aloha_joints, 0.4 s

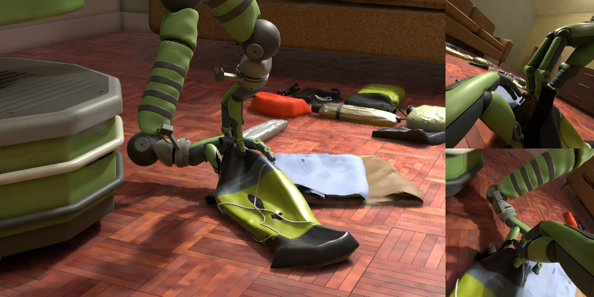R joints -51 105 -22 51 -121 -47 50, 458 321 112, 17 -1 -99, -71 70 -12, 0, tips 14 45 146, 24 55 146, 6 56 146. L joints 64 103 3 90 -50 -99 28, 471 355 51, 89 -29 -35, -42 -83 -37, 96, tips 15 14 144, 23 -96 144, 6 -96 144. Torso joints 11. Camera 948 -1071 552, -34 89 -29, 93 37 3
[1.119, 1.793, 0.046, 1.577, -0.877, -1.729, 0.495, 0.81, 0.015, 0.014, 0.144, 0.023, -0.096, 0.144, 0.006, -0.096, 0.144, -0.886, 1.834, -0.391, 0.896, -2.106, -0.814, 0.869, 0.00, 0.014, 0.045, 0.146, 0.024, 0.055, 0.146, 0.006, 0.056, 0.146, 0.011]

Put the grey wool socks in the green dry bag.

[1.099, 1.811, 0.058, 1.555, -0.880, -1.737, 0.475, 0.81, 0.015, 0.015, 0.144, 0.023, -0.096, 0.144, 0.006, -0.096, 0.144, -0.888, 1.818, -0.383, 0.933, -2.099, -0.800, 0.846, 0.00, 0.017, 0.059, 0.143, 0.023, 0.050, 0.144, 0.006, 0.050, 0.144, 0.011]
